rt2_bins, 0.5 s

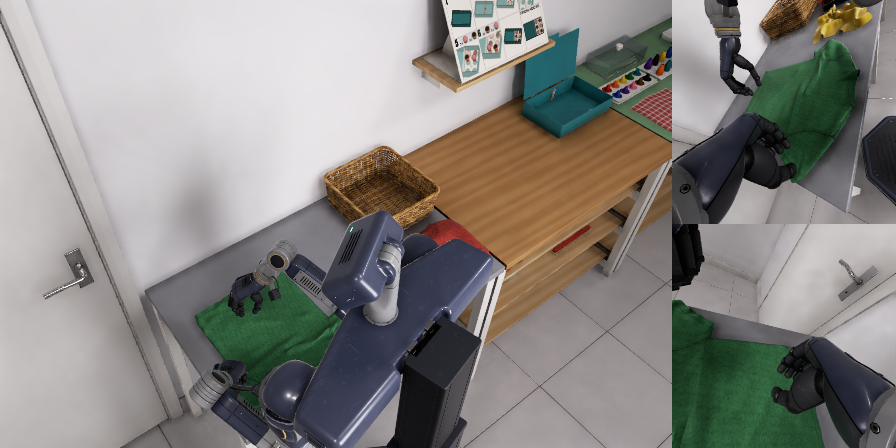R 509 -48 905, -2 1 -100, 70 71 -1, 22, tips 15 28 124, 21 65 125, 4 65 125, -12 66 121, -28 68 109. L 353 143 900, -3 -2 -100, -54 84 0, 22, tips 15 -28 124, 21 -66 125, 4 -65 126, -12 -66 122, -28 -68 109. Base. Camera -355 614 2389, 43 -53 -73, -78 -63 0

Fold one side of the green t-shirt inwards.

0 182 148 119 125 125 157 198 128 128 128 128 128 128 128 128 128 128 128 128 128 128 128 135 131 118 129 125 66 198 128 128 128 128 128 128 128 128 128 128 128 128 128 128 128 128 128 128
